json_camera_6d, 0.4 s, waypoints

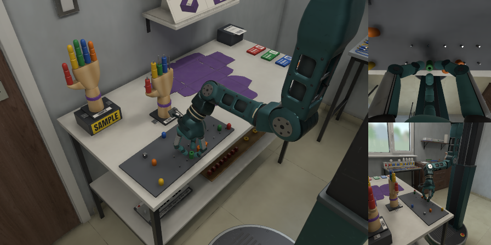R 26 98 1017, 1 75 66, 95 -21 22, 26, tips 0 -21 152, 18 11 153, -19 11 153. Base. Camera 790, -1 -75 -66
{"arm": {"position": [0.026, 0.098, 1.017], "rotation": [-0.303, -0.626, 0.718, 0.953, -0.209, 0.220], "gripper": 0.026, "thumb": [0.000, -0.021, 0.152], "index": [0.018, 0.011, 0.153], "middle": [-0.019, 0.011, 0.153]}, "base": [0.000, 0.000, 0.000]}

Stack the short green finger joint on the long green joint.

{"arm": {"position": [0.026, 0.103, 1.021], "rotation": [-0.302, -0.628, 0.717, 0.953, -0.208, 0.220], "gripper": 0.024, "thumb": [0.000, -0.019, 0.152], "index": [0.016, 0.009, 0.153], "middle": [-0.016, 0.009, 0.153]}, "base": [0.000, 0.000, 0.000]}
